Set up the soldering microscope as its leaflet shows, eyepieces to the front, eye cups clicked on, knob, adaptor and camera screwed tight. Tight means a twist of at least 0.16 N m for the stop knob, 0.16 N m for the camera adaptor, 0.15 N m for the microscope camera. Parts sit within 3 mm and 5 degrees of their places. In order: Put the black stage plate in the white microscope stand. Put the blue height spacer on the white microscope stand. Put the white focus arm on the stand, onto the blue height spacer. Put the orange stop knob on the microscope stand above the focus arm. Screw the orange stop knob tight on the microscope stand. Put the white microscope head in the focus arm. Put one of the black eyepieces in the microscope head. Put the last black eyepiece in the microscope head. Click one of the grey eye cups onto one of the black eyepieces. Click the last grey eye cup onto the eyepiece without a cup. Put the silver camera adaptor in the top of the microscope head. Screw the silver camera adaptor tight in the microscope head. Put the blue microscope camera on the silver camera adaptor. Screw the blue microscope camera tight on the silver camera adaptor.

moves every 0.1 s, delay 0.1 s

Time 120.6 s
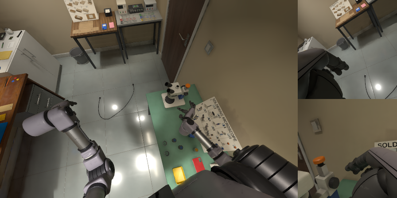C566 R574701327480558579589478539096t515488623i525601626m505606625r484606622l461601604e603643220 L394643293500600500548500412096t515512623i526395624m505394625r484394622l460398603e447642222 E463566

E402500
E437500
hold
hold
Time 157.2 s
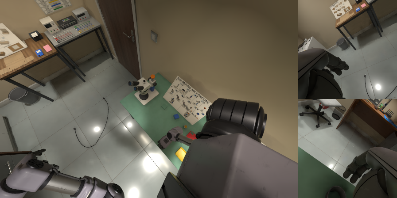C566 R537752254500600500425500434054t515512624i524581625m505581625r486582622l465582610e589642240 L380642235500600500584500446096t515512623i526395624m505394625r484394622l460398603e460641199 E443566

R499518501
R500515500
R500508500
hold
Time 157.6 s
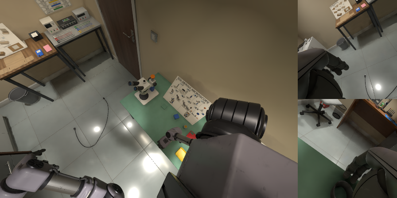C566 R537759254500600500425500434054t515512624i524581625m505581625r486582622l465582610e586644243 L380642235500600500584500446096t515512623i526395624m505394625r484394622l460398603e460641199 E443566

hold
hold
hold
R500500499
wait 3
Rt500504500i500497500m500497500r500496500l500498500
Rt500508500i499493500m500493500r501493500l501494500
Rt500511500i499490500m500490500r501490500l502491500
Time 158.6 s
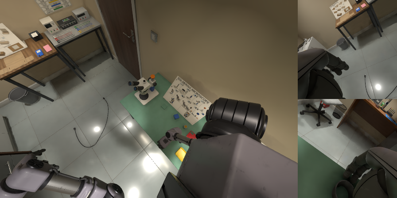C566 R536760254500600500425500434051t515514624i523580625m505580625r486580622l465581610e586644243 L380642235500600500584500446096t515512623i526395624m505394625r484394622l460398603e460641199 E443566

Rt500511500i499489500m500489500r501489500l502490500
Rt500501500i500499500m500499500r501494499l501494500
Rt501506499i500497499m500500499r500496499l501495500
Rt501513497i500494498m500499499
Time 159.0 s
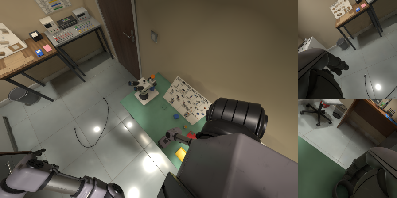C566 R536760254500600500425500434035t515522624i523572626m505571625r487569622l467570610e586644243 L380642235500600500584500446096t515512623i526395624m505394625r484394622l460398603e460641199 E443566

Rt501515496i499491498m500496499r500499500
R499493501t501513497
R498479503t502514497i499489498m500494499r500498500l500498500
R493469509500499499500
